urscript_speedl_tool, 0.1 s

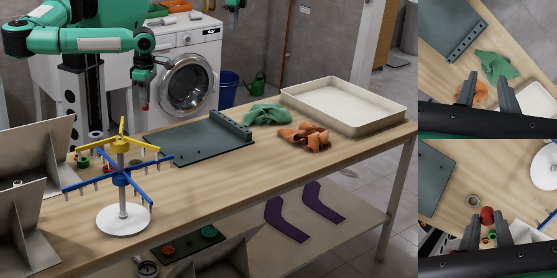R -180 708 1543, 0 100 0, -22 0 -97, 21. L 125 587 2047, 0 100 0, 34 0 94, 31. Base. Camera 1017, 2 48 88, 100 -4 0

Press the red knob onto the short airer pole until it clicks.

speedl(in_tool([0.010, 0.245, -0.093, -0.01, 0.01, 0.24]), a=5) # right
rq_move(254) # right
speedl(in_tool([0.000, -0.003, 0.000, 0.00, 0.00, 0.00]), a=5) # left
rq_move(184) # left
set_base([0.000, 0.000, 0.00])
